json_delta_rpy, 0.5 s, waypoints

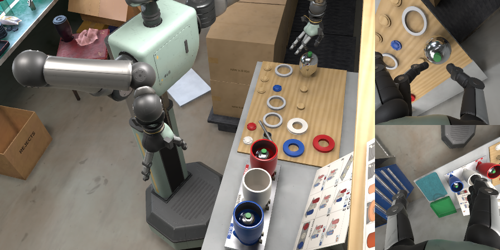R 384 -349 1368, -1 0 -100, 0 100 0, 126, tips 0 -75 145, 23 74 147, 0 74 147, -23 74 147. L 319 771 992, 0 -1 -100, 47 88 -1, 36, tips 0 28 145, 23 -102 129, 0 -26 147, -23 -102 129. Base. Camera 950 -730 2300, -48 43 -76, 76 64 -12

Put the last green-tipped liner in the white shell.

{"right": {"position": {"x": -0.4, "y": -0.1, "z": 0.0}, "rotation": {"roll": 0.1, "pitch": 0.0, "yaw": 0.0}, "index": {"index_x": 0.0, "index_y": -0.1, "index_z": 0.0}, "middle": {"middle_x": 0.0, "middle_y": -0.1, "middle_z": 0.0}, "ring": {"ring_x": 0.0, "ring_y": -0.1, "ring_z": 0.0}}, "left": {"position": {"x": -1.8, "y": 3.2, "z": -1.1}, "rotation": {"roll": 0.3, "pitch": 0.0, "yaw": 0.1}, "thumb": {"thumb_x": 0.0, "thumb_y": 0.3, "thumb_z": -0.6}, "index": {"index_x": 0.0, "index_y": 0.8, "index_z": 0.8}, "middle": {"middle_x": 0.0, "middle_y": 0.1, "middle_z": 0.1}, "ring": {"ring_x": 0.0, "ring_y": 0.8, "ring_z": 0.7}}, "base": {"forward": 0.0, "left": 0.1, "turn_left": 0.0}}
